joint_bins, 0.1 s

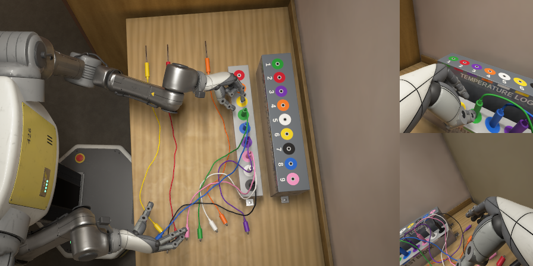R joints -29 9 -36 139 -28 -46 90, 407 -113 213, 54 67 -50, 78 -63 0, 104, tips 9 -10 133, 25 112 135, 7 113 135, -11 113 131. L joints 2 18 -16 114 -6 -60 86, 616 262 152, 50 -48 -72, -70 -71 -1, 14, tips 15 -30 134, 16 -73 135, 7 -47 74, -11 -45 66. Torso joints 855. Base. Camera 512 -169 1460, -1 24 -97, 100 2 -1

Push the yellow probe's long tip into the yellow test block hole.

128 128 128 128 128 128 128 255 128 128 128 128 128 128 128 128 128 128 128 128 126 138 124 136 129 118 123 32 128 128 128 128 128 128 128 128 128 128 128 128 128 128 128 128
